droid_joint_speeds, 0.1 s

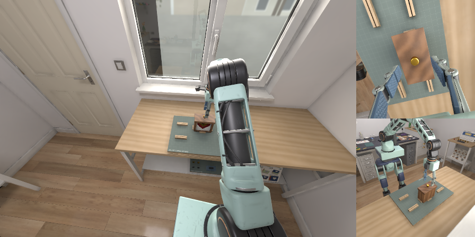R joints -19 50 -21 70 18 63 82, 646 77 204, 1 0 -100, 100 9 1, 70. Torso joints 429. Base. Camera 0 151 767, 69 14 -72, 19 -98 0

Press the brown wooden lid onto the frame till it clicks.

[0.00, -0.17, -0.04, -0.17, -0.06, 0.34, 0.05, 0.49, 0.000, 0.000, 0.000, 0.00]
